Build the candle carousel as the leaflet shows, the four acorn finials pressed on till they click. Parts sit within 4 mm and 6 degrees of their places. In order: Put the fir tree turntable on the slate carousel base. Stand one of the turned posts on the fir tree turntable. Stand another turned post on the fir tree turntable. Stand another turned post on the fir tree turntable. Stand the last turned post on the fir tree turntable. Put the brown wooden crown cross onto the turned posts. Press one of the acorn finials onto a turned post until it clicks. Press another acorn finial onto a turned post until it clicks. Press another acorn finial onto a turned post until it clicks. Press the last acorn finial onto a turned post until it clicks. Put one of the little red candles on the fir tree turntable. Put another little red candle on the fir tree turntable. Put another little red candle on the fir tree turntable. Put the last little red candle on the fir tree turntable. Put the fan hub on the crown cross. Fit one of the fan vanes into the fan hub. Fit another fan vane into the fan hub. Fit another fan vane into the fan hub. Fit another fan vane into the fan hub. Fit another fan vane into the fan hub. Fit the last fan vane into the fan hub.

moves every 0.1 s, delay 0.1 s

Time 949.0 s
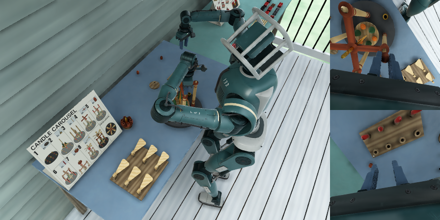C552 R531774594501600500430500428034e606718594 L526753476500600500505500400017e498705407

hold
hold
hold
L500503500
L500506500
L500507500
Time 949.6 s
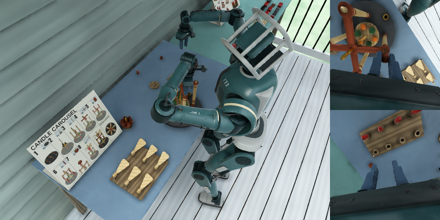C552 R531774594501600500430500428034e606718594 L526755476500600500505500400017e497706407

L499507500
L499507500
L500507500
L500509500
L500511500
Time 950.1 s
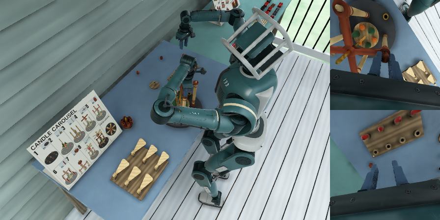C552 R531774594501600500430500428034e606718594 L526758476500600500505500400017e497708407

L500511500
L500511499
L500511499
hold
hold
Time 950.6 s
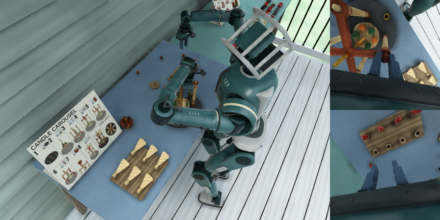C552 R532774594500600500430500428034e606718594 L526760476500600501505501400017e497709407

L500510499499500499500
L500509499
L500505499
L500501499
L500498499
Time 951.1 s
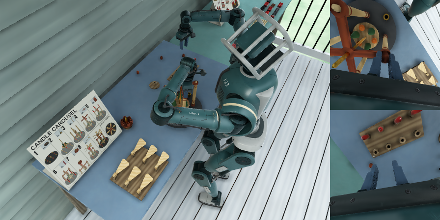C552 R532774594501600500430500428034e606718594 L526760476500600501505501400017e497709407

L500496500
L500496500
hold
hold
L500502500
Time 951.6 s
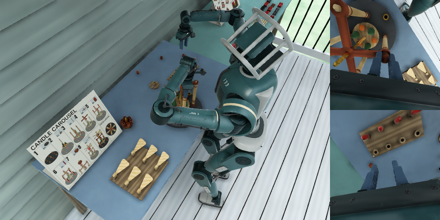C552 R531774594501600500430500428034e606718594 L526759476500600500505500400017e497709407

L500504500500500500515
hold
hold
hold
R500500500500500500512 L500498500
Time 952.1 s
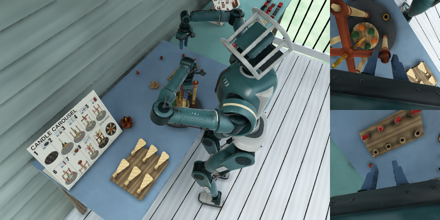C552 R531774594501600500430500428034e606718594 L526760476500600500505500400032e497709407

R497499502 L500491500
R492500505501500501500 L500483500
R483509510503499503500 L499477499
R474520514504499504500 L497476497
R465529519505499505500 L487483488
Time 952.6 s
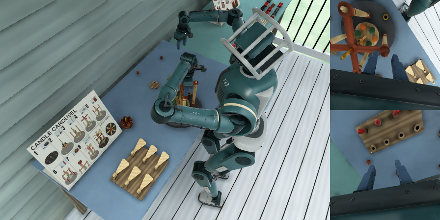C552 R525778598497600503431500428046e601719593 L525751476500600500505500400032e498705406

R459535522506499507500 L475493477
R457537524507499507500e466509493 L464506466e503511456
R458536523507499507500e465510491 L458515460e506516450
R463532520507499507500 L456520458e509520450
R469528517506499506500 L456520457e512520454
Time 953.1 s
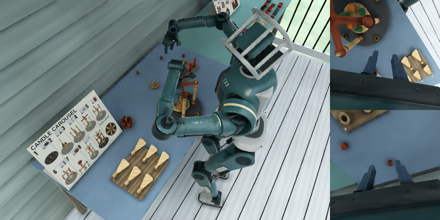C552 R504796609486598514432501427046e583724590 L507754458501600501505501400032e500711384

R478522513504499504500 L456520458e515516457
R486516508 L456520458
R493510504 L456520458
R497505502 L457519458
L460518462
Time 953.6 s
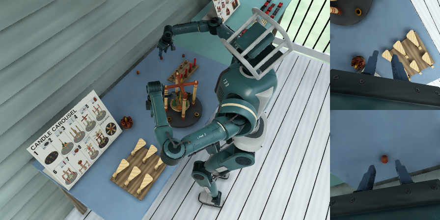C552 R497804613483597517433501426046e576729586 L484765435501600501505500400032e508720365

R500501500500500501500 L466516468
L475514477
L484512485
L492509493
L497506498
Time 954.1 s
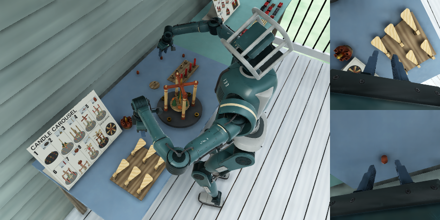C552 R497804613482597517433501426046e576729587 L472772423501600500505500400032e512723360

L499503500
hold
hold
R499507503
R497515506
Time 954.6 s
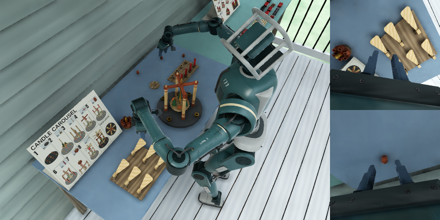C552 R497805614482597517433501426046e576729586 L472773423500600500505500400032e512723360

R495521506
R495523505501500500486
R496519504
R497513502500500500460
R499506501500500500464
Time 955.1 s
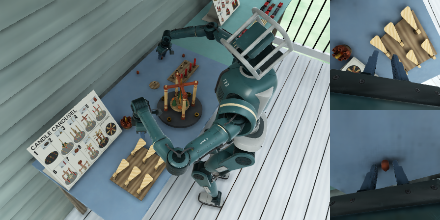C552 R495815616482597518433501426027e571736583 L472773423500600500505500400032e512723360

R500502500
hold
R500499500
R500493499
R501486495
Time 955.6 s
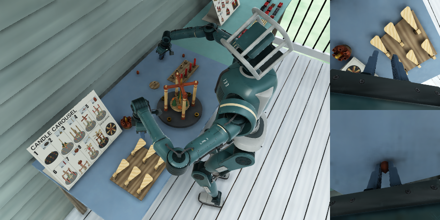C552 R495815616482597518433501426017e571735583 L472773423500600500505500400032e512723360

R505479482
R508474468e520478512
R511470457e521475511 Le500499500
R512469450e519478508
R512468447e514480505
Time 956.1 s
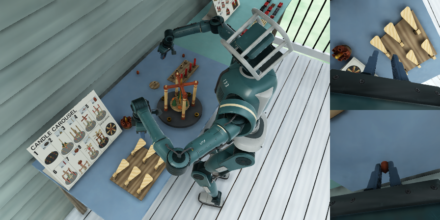C552 R499801599482597518433501426017e580725588 L472773423500600500505500400032e512723360

R513469447 Le501500499
R513468448
R513467448
R513469448
R512469447
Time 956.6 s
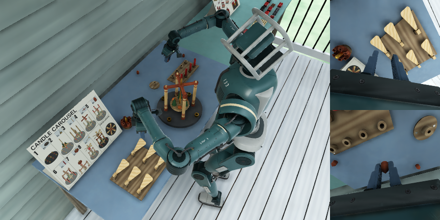C552 R506784571482597518433501426017e584717589 L472773423500600500505500400032e512723360

R512469447
R513468447
R513468447e484481490
R512469447e481478487
R512469447e479477484
